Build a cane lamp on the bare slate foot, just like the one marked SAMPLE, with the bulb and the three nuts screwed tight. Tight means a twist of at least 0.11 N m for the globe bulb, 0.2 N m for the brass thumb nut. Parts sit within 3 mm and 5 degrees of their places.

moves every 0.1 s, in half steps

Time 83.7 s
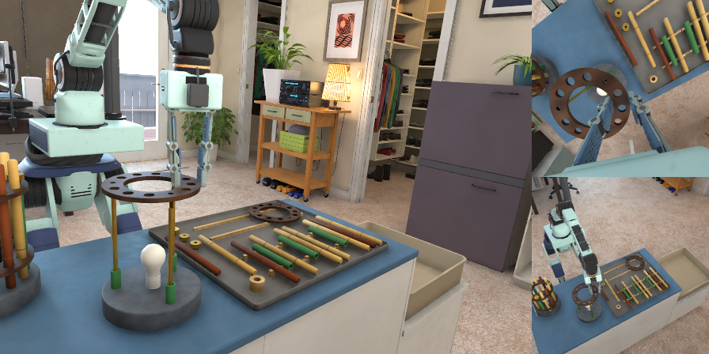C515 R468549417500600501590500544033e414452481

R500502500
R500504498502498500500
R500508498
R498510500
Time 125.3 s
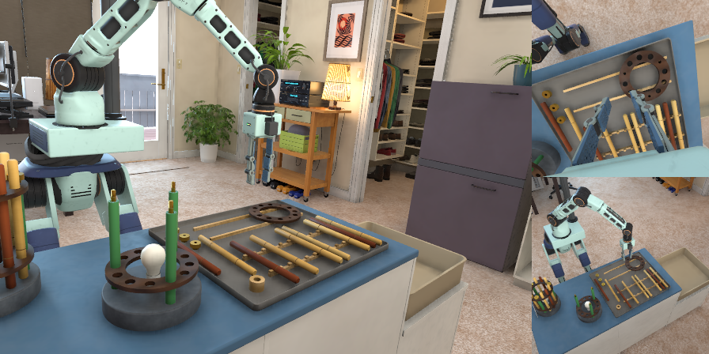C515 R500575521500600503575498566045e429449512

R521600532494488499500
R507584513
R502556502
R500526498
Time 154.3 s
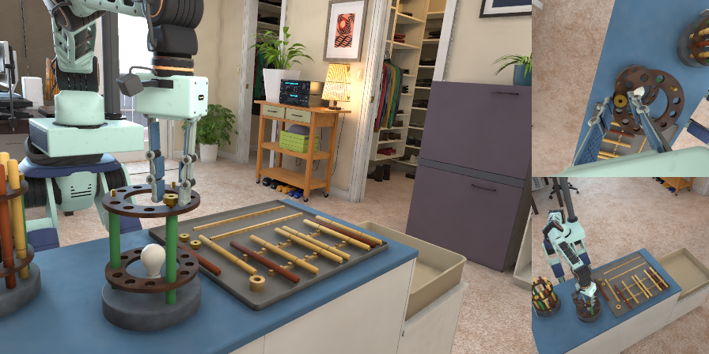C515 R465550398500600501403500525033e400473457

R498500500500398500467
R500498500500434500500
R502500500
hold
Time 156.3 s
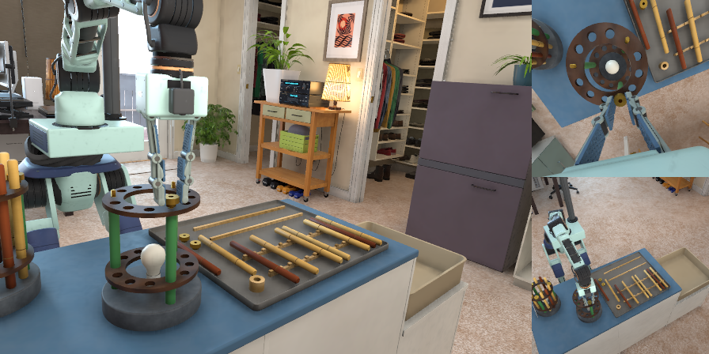C515 R465550398500600500590499544024e407468463

R500500500500616500500
R500500500500616500500e510498505
R500500500500618500500
R500500500500616500500
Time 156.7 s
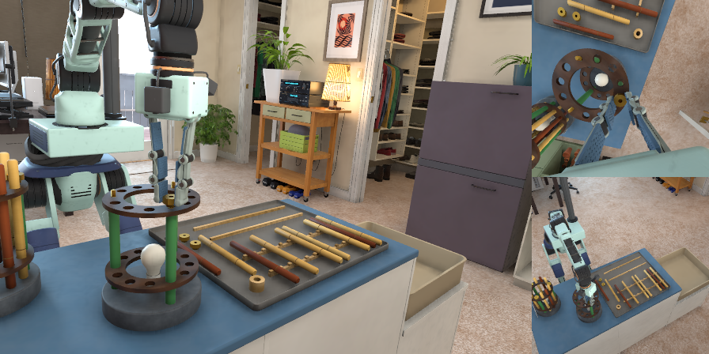C515 R465550398500600500595500470024e409468465

R502498500500618500500
R502498500500618500500
R502498500500616500500
R502498500500616500500
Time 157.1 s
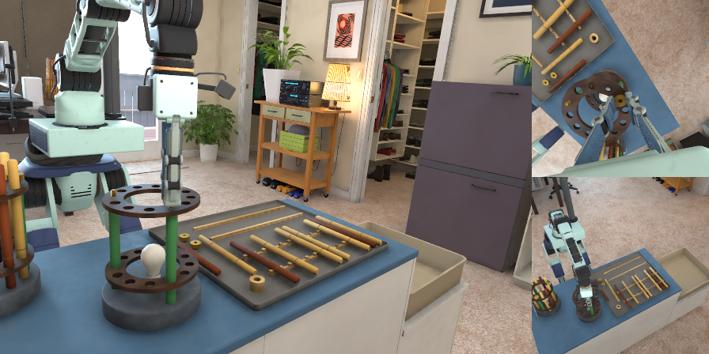C515 R464551398500600501525501403024e412468467

R502498500500614500500
R502498500500616500500
R502498500500610500500
R502498500500568500500
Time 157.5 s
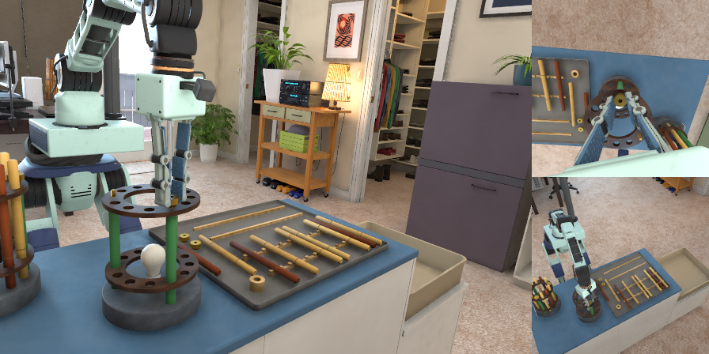C515 R464551398500600501443501418024e415468469

R502498500500524498500
hold
hold
R502498500500498500510
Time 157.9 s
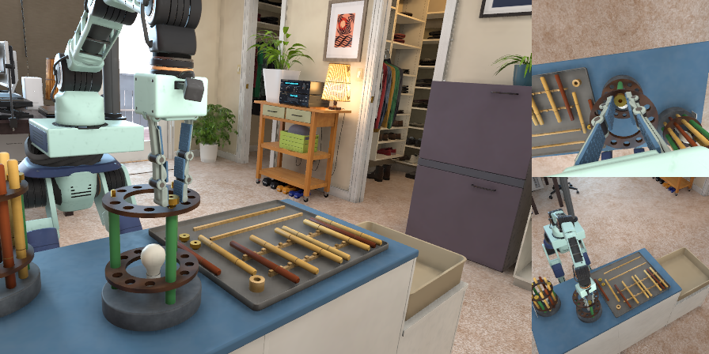C515 R464551398500600501435501424024e416468469

R502498500500498500509
hold
hold
R498500500500492500500
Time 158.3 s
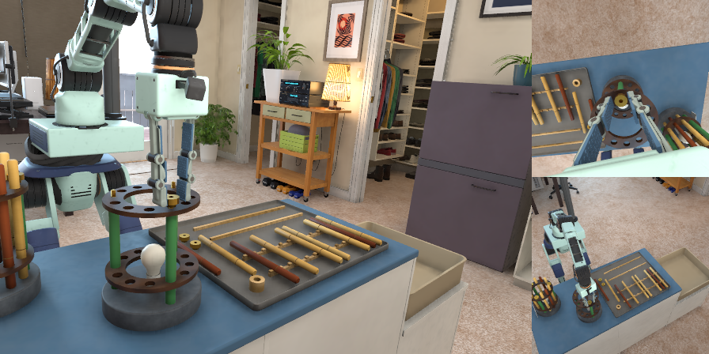C515 R465550398500600501435501424033e416468469

R498500500500454500500e487496493
R498500500500412500500
R500500498500392500500
R502502500500388500500
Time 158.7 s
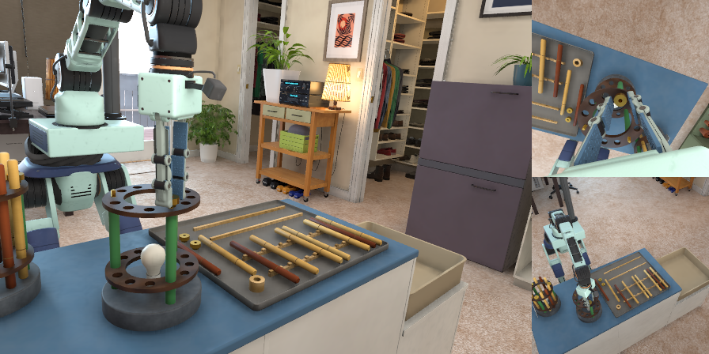C515 R465550398500600501485501401033e413468468

R500502500500388500500
R498500500500390500500
R500500500500390500500
R500500500500390500500
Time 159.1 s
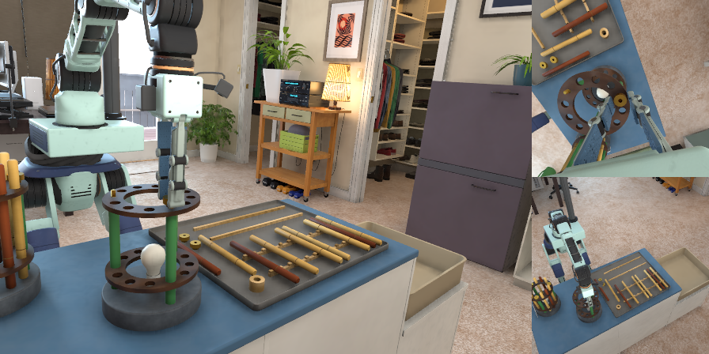C515 R465550398500600500564500423033e411467466

R500500500500390500500
R498500500500388500500
R500502500500388500500
R500502500500388500500
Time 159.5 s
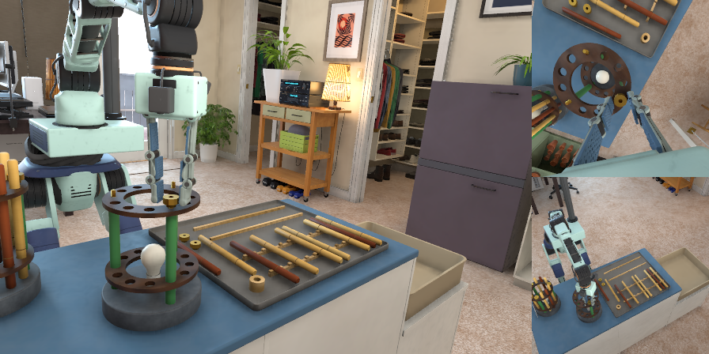C515 R465550398500600500600500496033e408467464

R500500500500388502500e485508485
R500500500500388502500
R498500500500390500500
R498500500500388500500
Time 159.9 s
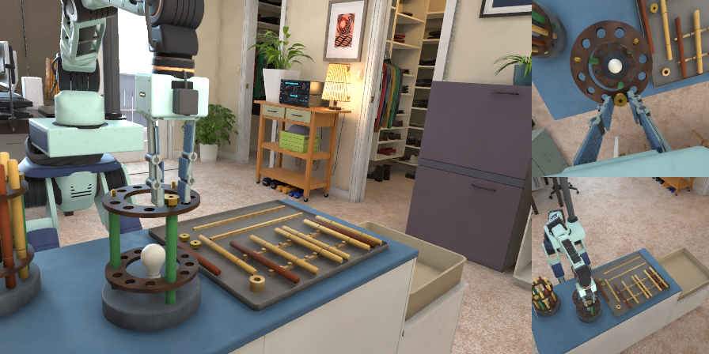C515 R465551398500600500569500573033e405468462

R500500500500388500500
R500502500500388500500
R500500500500388500500
R500500500500388500500
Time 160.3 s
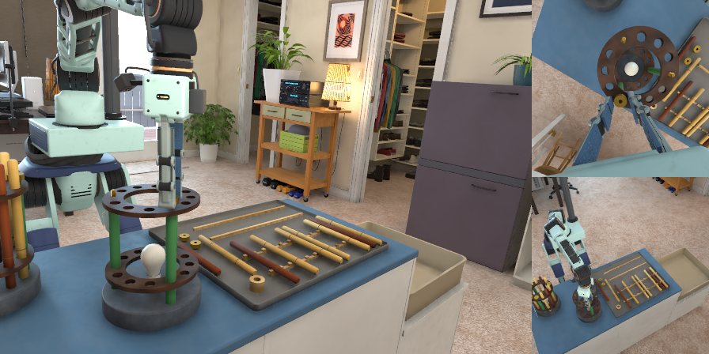C515 R464551398501600500501500600033e402469460

R500500500500390502500
R500500500500388502500
R500500500500390500500
R500502500500388500500
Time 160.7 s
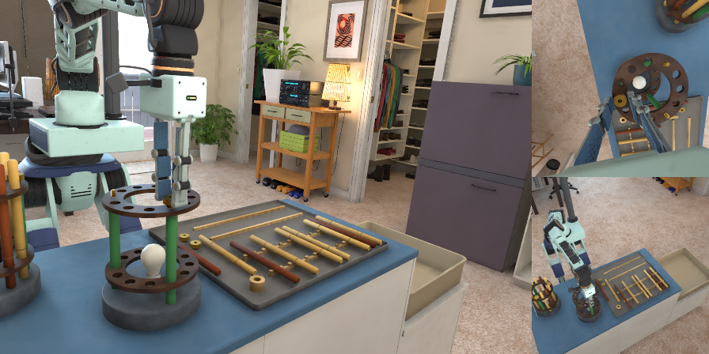C515 R465550398500600500426500567033e401471458

R500500500500390500500e489512489
R502500500500396500467
R500500500500436500500
hold
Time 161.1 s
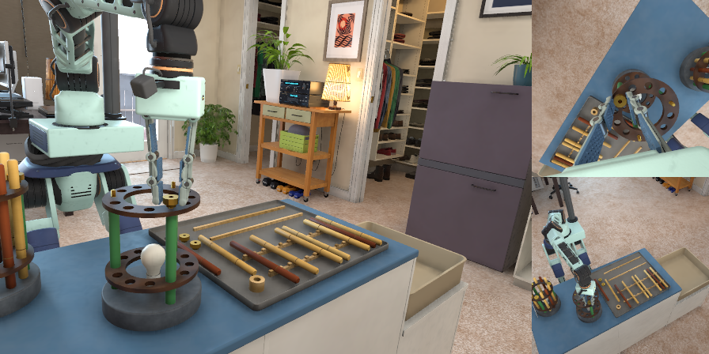C515 R465550398501600500400501494025e399473456

hold
R498500500502508500500
R498500500502546500500
R500500500500590500500
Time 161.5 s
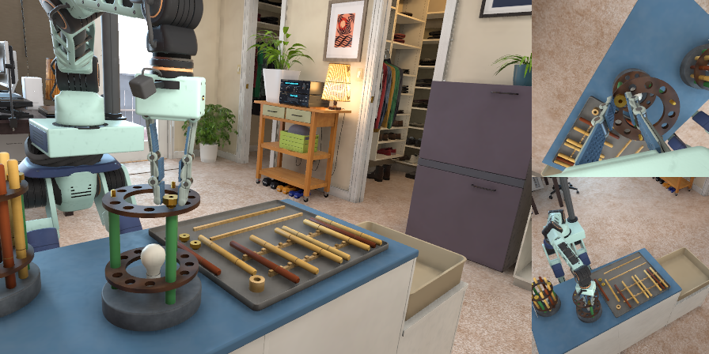C515 R465550398501600501400501507024e400473457

R500500500500610500500
R500500500500612500500
R500500500500612500500
R500500500500612500500
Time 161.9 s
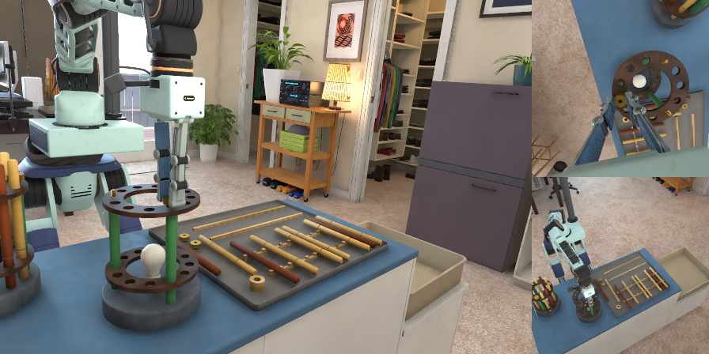C515 R465551398501600501438500579024e402471459

R500500500500612500500e506496503
R500500500500612500500
R500500500500612500500
R500500500500610500500
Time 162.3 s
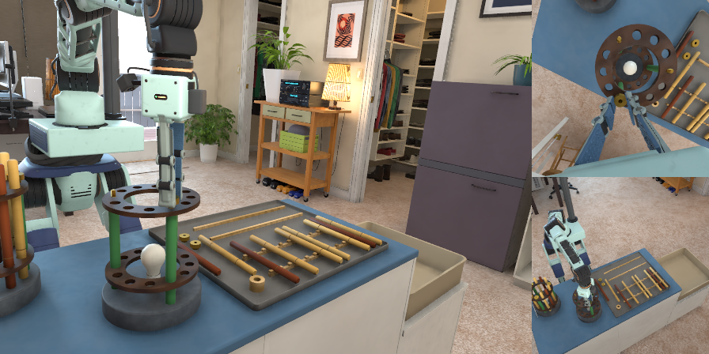C515 R465551398501600500508500600024e403470460

R500500500500610500500
R500500500500612500500
R500498500500612500500
R500498500500612500500
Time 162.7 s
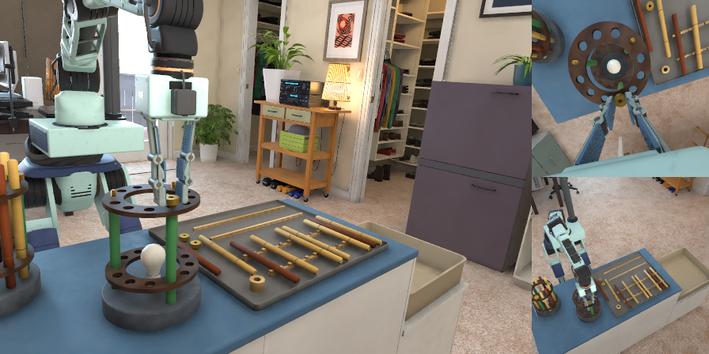C515 R465551398500600500586500552024e406468463

R500498500500612500500
R500498500500612500500
R500498500500612500500
R500498500500610500500
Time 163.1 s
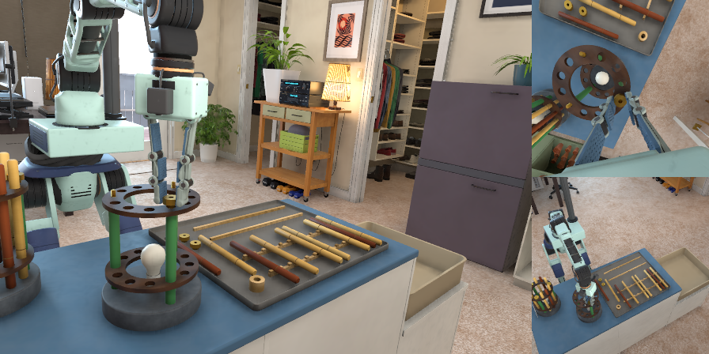C515 R465551398500600500598500480024e409468465

R500498500500610500500e506500503
R500498500500612500500
R500498500500612500500
R500498500500610500500
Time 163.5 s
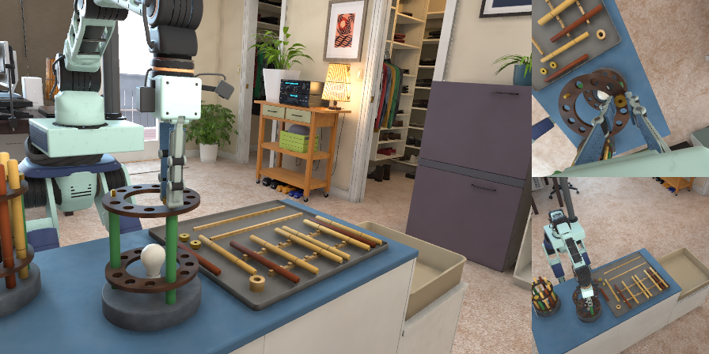C515 R465551398500600501550501413024e411468466

R500498500500610500500
R500498500500612500500
R500498500500612500500
R500498500500602500500
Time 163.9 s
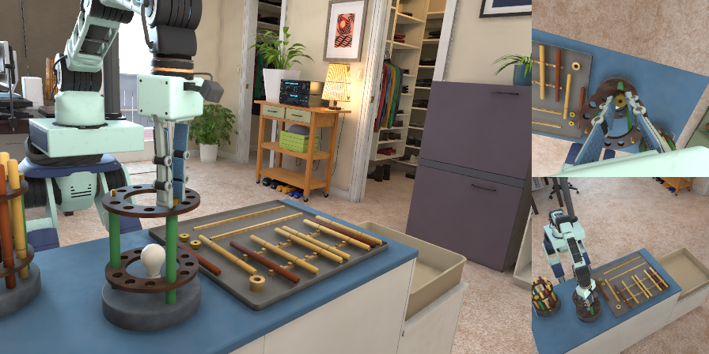C515 R465551398500600501458501409024e414468468

R500498502500562500500
R500498502500524500500
hold
hold
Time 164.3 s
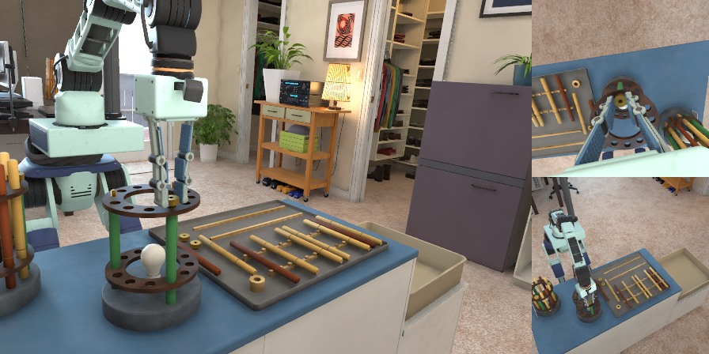C515 R464551398500600501434501425024e415468469

R500498500500498500510
R500498500500498500509
hold
hold
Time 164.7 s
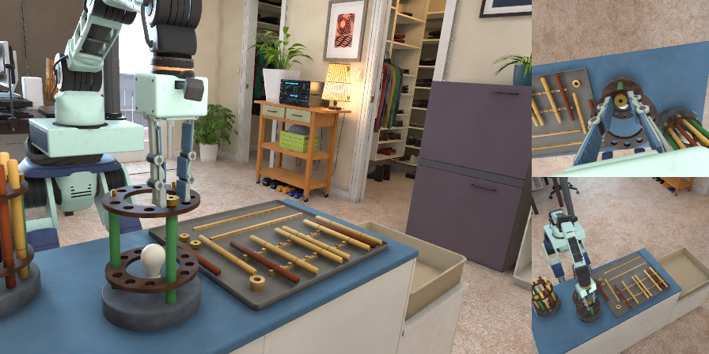C515 R465551398500600501434501425033e415468469

R500500500500492500500
R500500500500454500500
R500500500500412500500
R498500498500392500500
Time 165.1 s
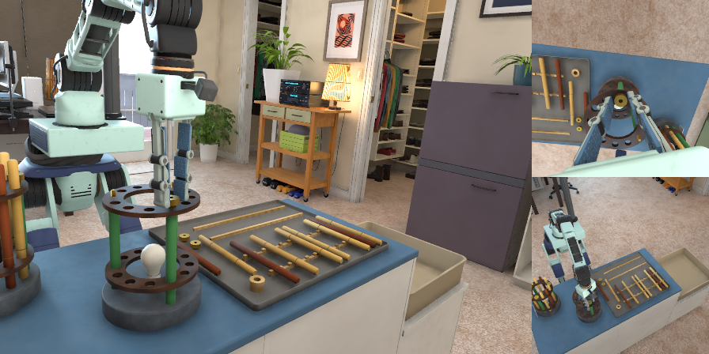C515 R465551398500600501454501411033e414468468

R498500500500388500500
R500500500500388500500
R500500500500390500500
R500502500500390500500e483502487
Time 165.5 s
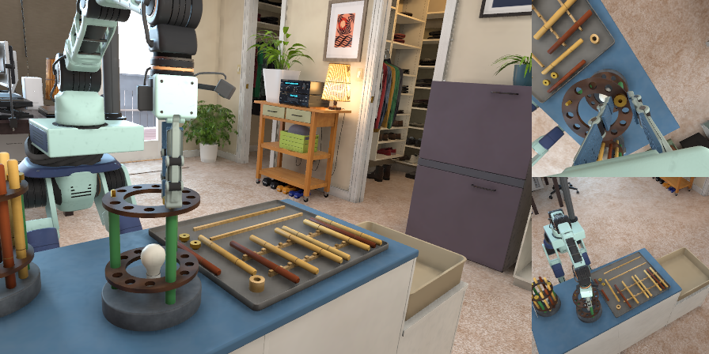C515 R465551398500600501546501411033e412468467

R500500500500390500500
R500500500500390500500
R500500500500390500500
R500500500500388500500
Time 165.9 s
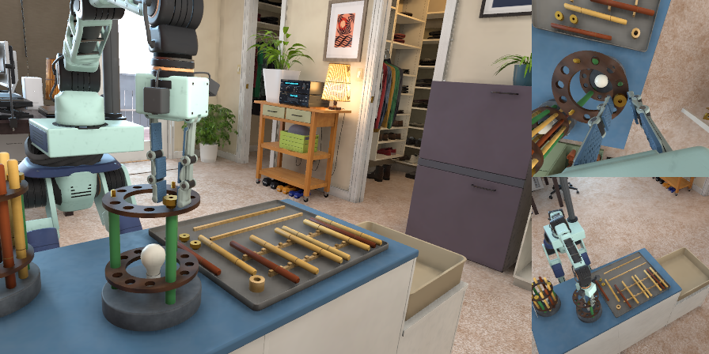C515 R465551398500600501597500475033e409468464

R498500500500390500500
R500502500500390500500
R500500500500388500500
R500500500500388500500
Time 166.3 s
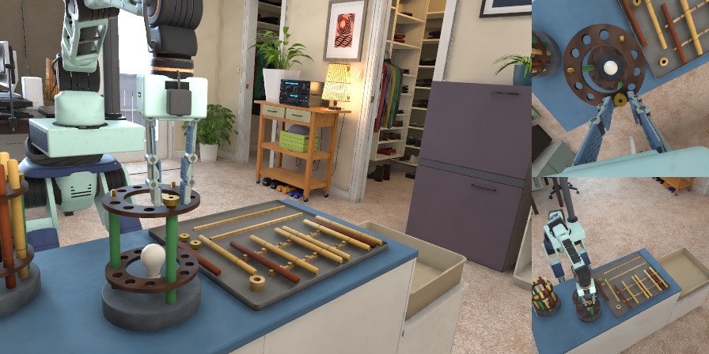C515 R465551398500600500583499555033e406469462

R500500500500388500500
R500502500500388500500e485508487
R500502500500390500500
R498500500500390500500
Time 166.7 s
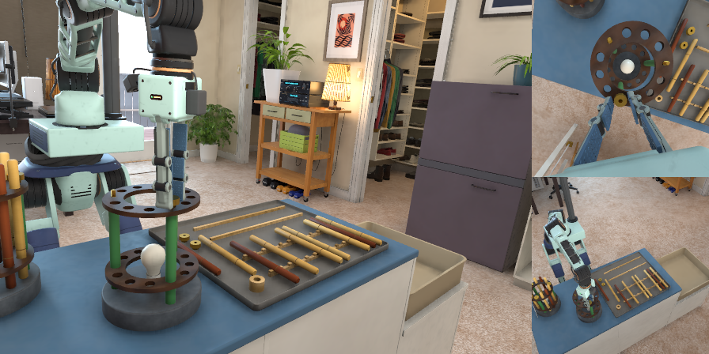C515 R465551398501600501513499599033e403470460

R500500500500390500500
R500500500500390500500
R500500500500390500500
R500500500500388500500
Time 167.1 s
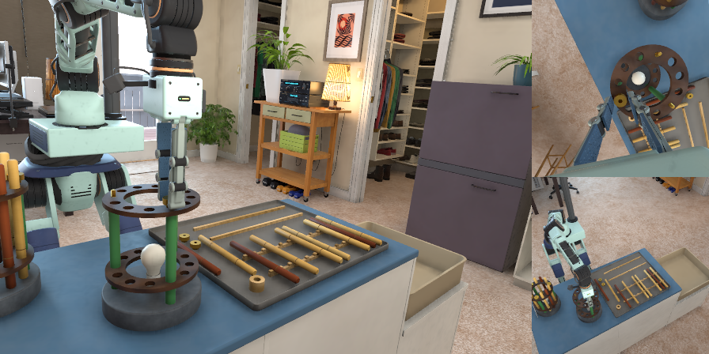C515 R465551398501600501443500582033e401471458

R500500500500388500500
R500500500500390500500
R500500500500396500467e487510491
R500502500500436500500
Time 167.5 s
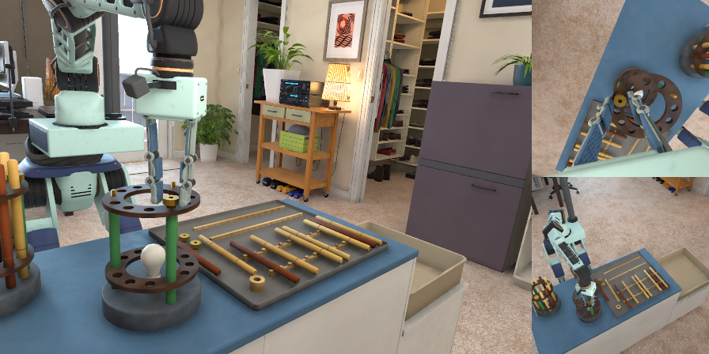C515 R465551398500600501400500503031e400473457

R500502498500478500500
hold
R500500500500508500500
R500500500500548500500
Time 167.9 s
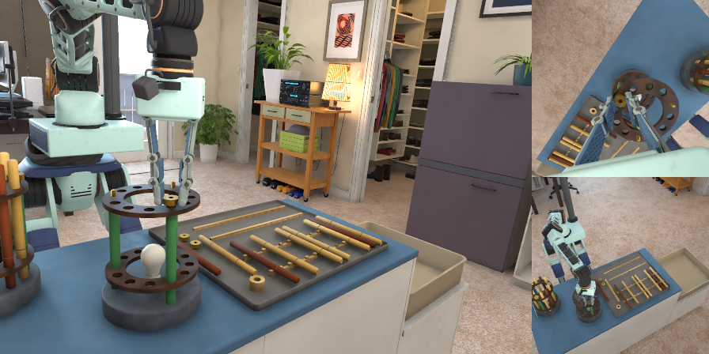C515 R465551398501600501400501495024e399474456

R500500500500590500500
R500500500500608500500
R500500500500610500500
R500500500500612500500
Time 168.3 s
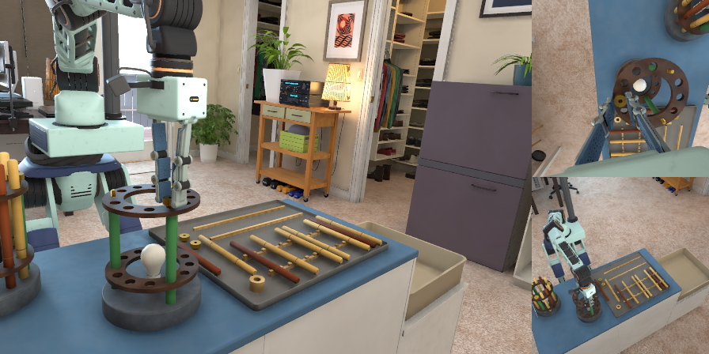C515 R465551398501600501424500564024e401472458

R500500500500612500500
R500500500500610502500
R500500500500610502500e508500505
R500500500500610500500
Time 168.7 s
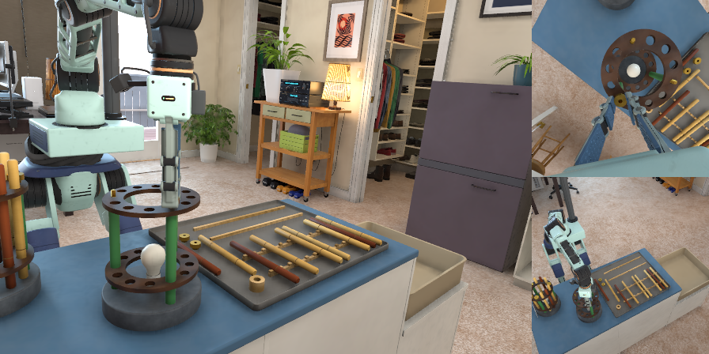C515 R465551398500600501487499599024e403470460

R500500500500612500500
R500500500500610500500
R500498500500610500500
R500498500500612500500
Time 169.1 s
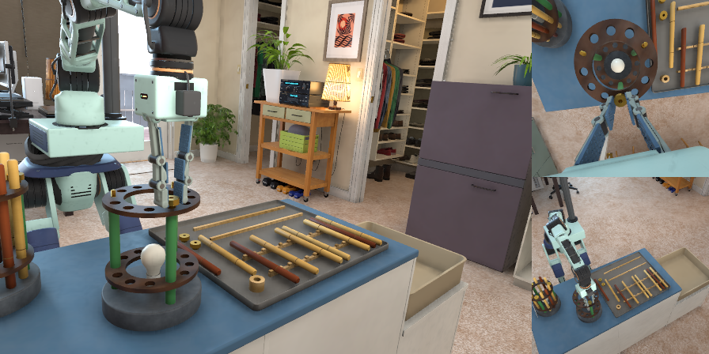C515 R465551398500600501573499568024e405469462

R500498500500610500500
R500498500500612500500
R500498500500612500500
R500498500500610500500
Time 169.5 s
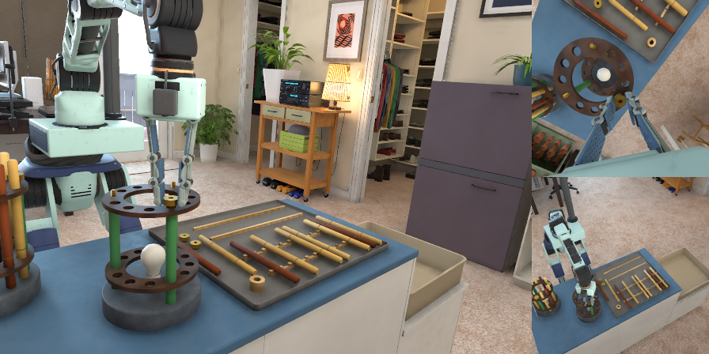C515 R465551398500600501599500490024e408468464

R500498500500610500500
R500498500500610500500
R500498500500610500500
R500498500500612500500e508502503
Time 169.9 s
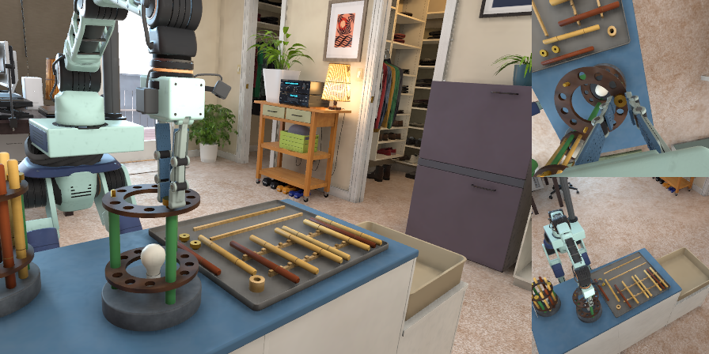C515 R465551398500600501560500420024e411467466

R500498500500612500500
R500498500500610500500
R500498500500610500500
R500498500500612500500
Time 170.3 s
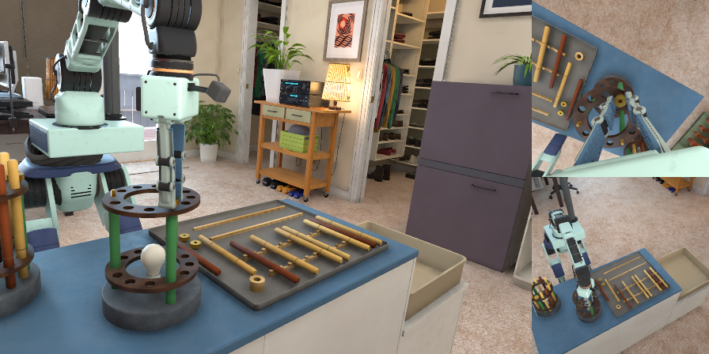C515 R464551398500600501489501401024e413467468

R500498500500602500500
R500498500500564500500
R500498500500524500500
hold
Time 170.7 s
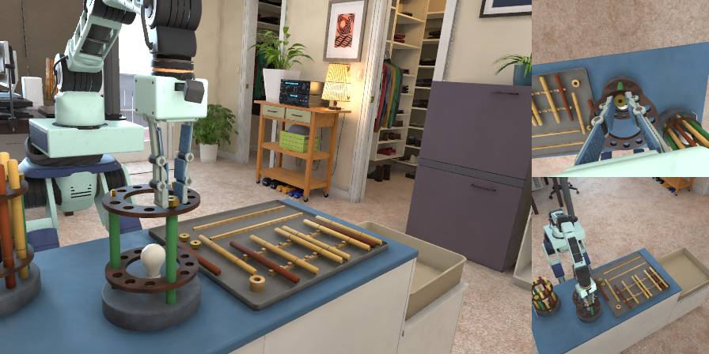C515 R464551398500600500434500424024e415468469

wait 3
R500496500
hold
hold
R500496500500500500510
R500496500500500500509
hold
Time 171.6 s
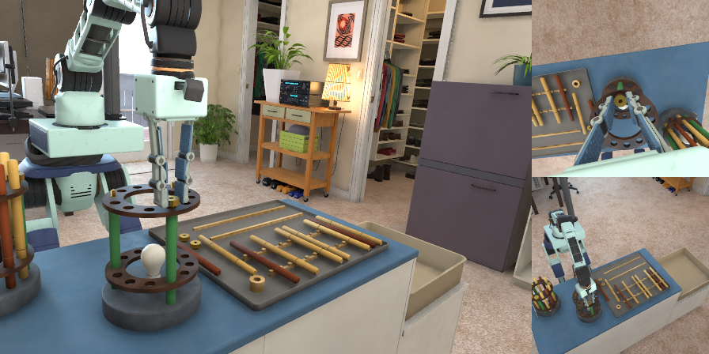C515 R465551397501600500434501425031e415467469

hold
R500502500502474500500
R500500500500430500500
R498500500500400500500
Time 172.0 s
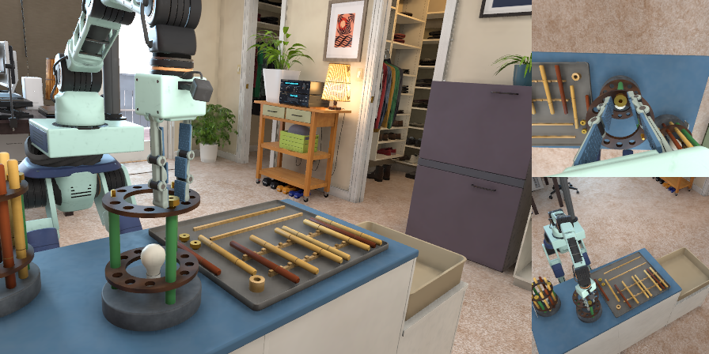C515 R465551397501600501447501415033e414468469

R500500502500390500500
R500502500500390500500
R500500500500390500500
R500500500500388500500
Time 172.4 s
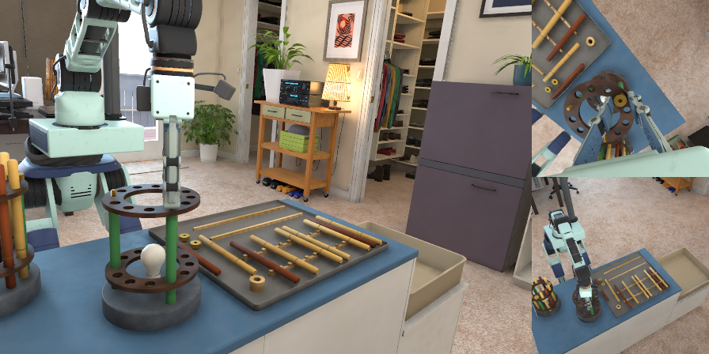C515 R465551398500600501536501407033e412468467

R500500500500388500500e483500487
R498500500500388500500
R498500500500390500500
R500500500500388500500
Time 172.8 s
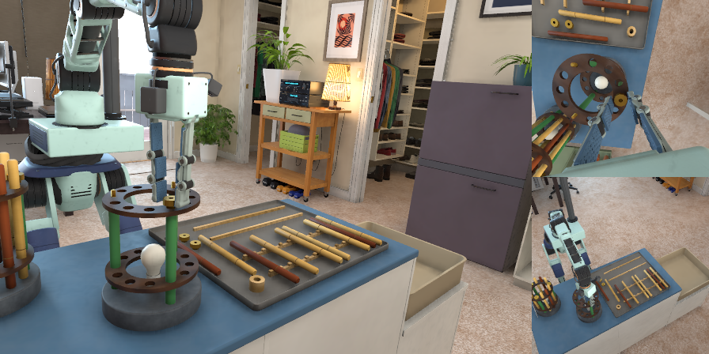C515 R464551398500600501594500466033e409468464

R500500500500390500500
R500500500500390500500
R500500500500390500500
R500502500500390500500
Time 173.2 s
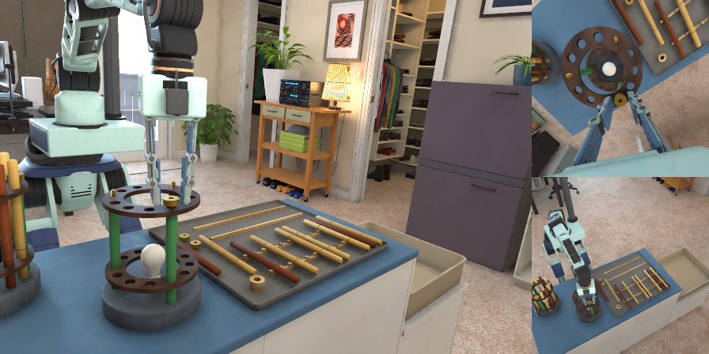C515 R464551398500600500588500548033e406468463

R500502500500388500500
R500500500500388500500
R500500500500390500500e485510487
R500500500500390500500
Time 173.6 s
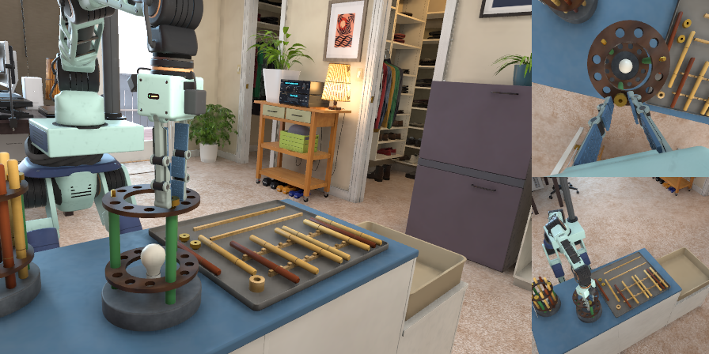C515 R465551398500600500522499598033e404470460

R500500500500390500500
R500500500500390500500
R500502500500390500500
R500502500500390500500
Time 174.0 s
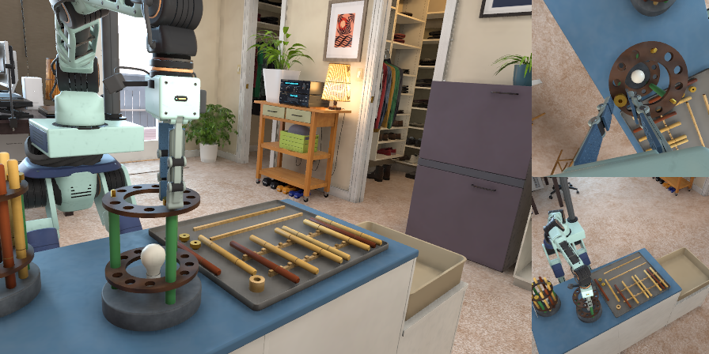C515 R465551398501600501442500582033e401471459

R500500500500388500500
R500500500500388500500
R500500500500390500500
R500500500500414500467
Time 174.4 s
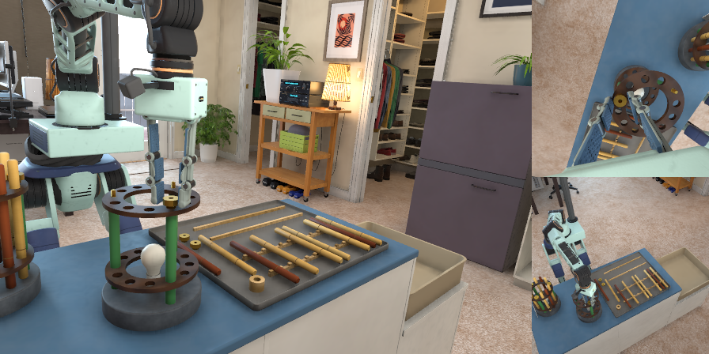C515 R465551398500600501401500511033e400473457

R500500500500460500500
R500500500500490500500
hold
hold
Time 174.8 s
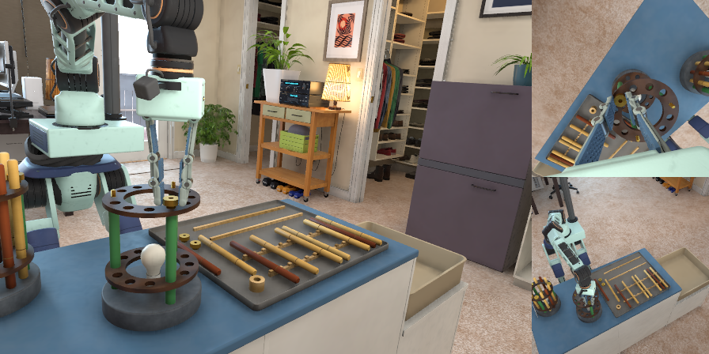C515 R465551398501600501400501492024e400473457

hold
R498500500500526500500e496500498
R500500500500570500500
R500500500500602500500
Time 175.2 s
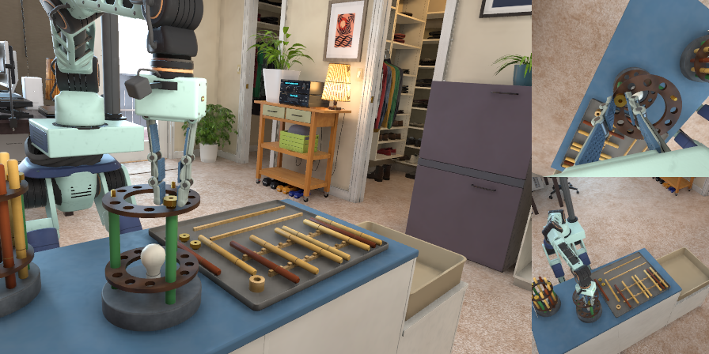C515 R465551398501600501401500517024e400473457

R500500500500610500500
R500500500500612500500
R500500500500612500500
R500500500500612500500
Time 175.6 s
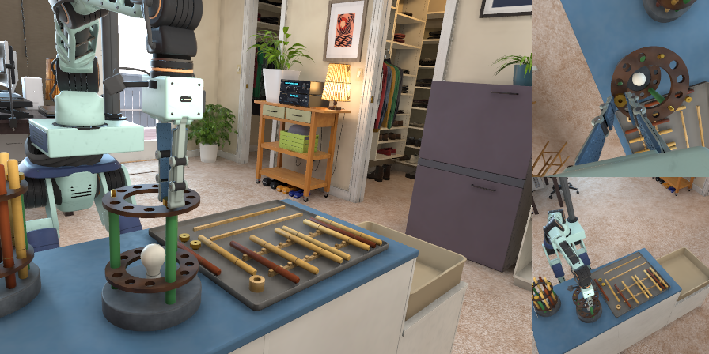C515 R465551398501600501438500579024e402471459

R500500500500610500500
R500500500500612502500e506498505
R500500500500612502500
R500498500500610500500
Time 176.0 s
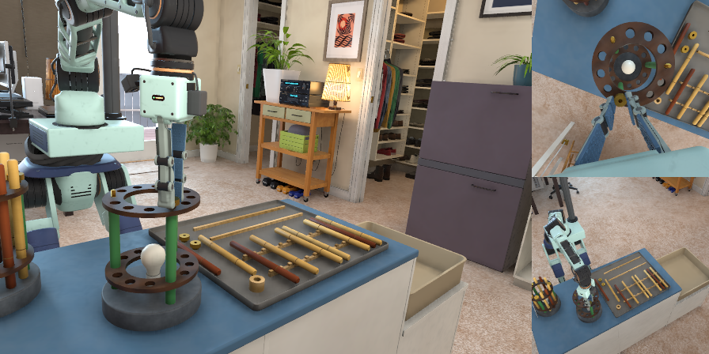C515 R465551398500600501528499596024e404470460

R500498500500612500500
R500498500500612500500
R500498500500610500500
R500498500500610500500
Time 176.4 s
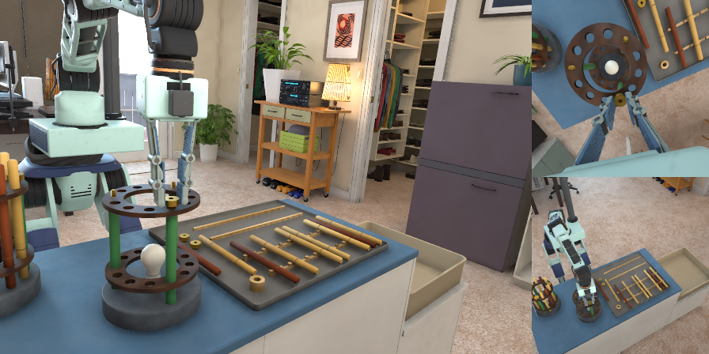C515 R465551398500600501591499543024e406469462

R500498500500612500500
R500498500500612500500
R500498500500610500500
R500498500500612500500
